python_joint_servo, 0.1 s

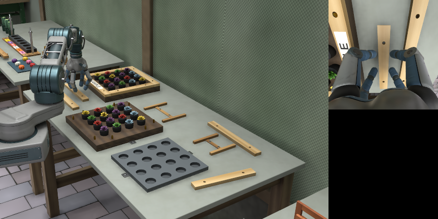R joints -32 -38 62 48 0 69 -78, 385 585 46, 0 0 -100, -85 53 0, 55, tips 0 -37 158, 37 0 158, 0 37 157, -37 0 158. Torso joints 578. Base. Camera 88 -1547 894, 31 85 -42, 94 -34 1
arm.servo_j([-0.557, -0.655, 1.090, 0.841, -0.008, 1.211, -1.365])
arm.gripper.move(0.055)
arm.move_thumb(0.000, -0.037, 0.158)
arm.move_index(0.037, 0.000, 0.158)
arm.move_middle(0.000, 0.037, 0.157)
arm.move_ring(-0.037, 0.000, 0.158)
torso.move(0.578)
base.move(0.000, 0.000, 0.000)

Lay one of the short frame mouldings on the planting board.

arm.servo_j([-0.557, -0.655, 1.100, 0.842, -0.008, 1.199, -1.365])
arm.gripper.move(0.057)
arm.move_thumb(0.000, -0.040, 0.158)
arm.move_index(0.040, 0.000, 0.158)
arm.move_middle(0.000, 0.040, 0.158)
arm.move_ring(-0.040, 0.000, 0.158)
